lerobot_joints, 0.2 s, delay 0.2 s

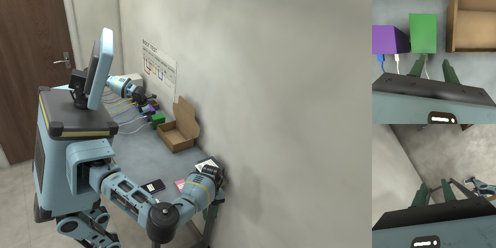R joints 97 74 -87 102 75 -95 134, 421 -501 967, -7 -26 -96, -96 27 0, 36. L joints 110 61 -105 108 74 -62 39, 519 315 958, 34 -7 -94, -22 -98 0, 45. Torso joints 477. Base. Camera -75 -969 1907, 47 67 -57, 85 -52 7
{"right_j1.pos": 97.0, "right_j2.pos": 74.5, "right_j3.pos": -86.8, "right_j4.pos": 102.3, "right_j5.pos": 74.9, "right_j6.pos": -95.1, "right_j7.pos": 133.6, "right_grip.pos": 33, "left_j1.pos": 109.6, "left_j2.pos": 61.0, "left_j3.pos": -104.6, "left_j4.pos": 108.0, "left_j5.pos": 74.4, "left_j6.pos": -61.8, "left_j7.pos": 38.8, "left_grip.pos": 41, "t1.pos": 476.6, "forward.pos": 0.0, "left.pos": 0.0, "turn_left.pos": 0.0}

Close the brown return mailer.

{"right_j1.pos": 97.1, "right_j2.pos": 74.6, "right_j3.pos": -86.7, "right_j4.pos": 102.4, "right_j5.pos": 74.9, "right_j6.pos": -95.2, "right_j7.pos": 133.6, "right_grip.pos": 33, "left_j1.pos": 112.5, "left_j2.pos": 54.9, "left_j3.pos": -103.7, "left_j4.pos": 104.3, "left_j5.pos": 86.3, "left_j6.pos": -62.3, "left_j7.pos": 12.7, "left_grip.pos": 41, "t1.pos": 476.0, "forward.pos": 0.0, "left.pos": 0.0, "turn_left.pos": 0.0}
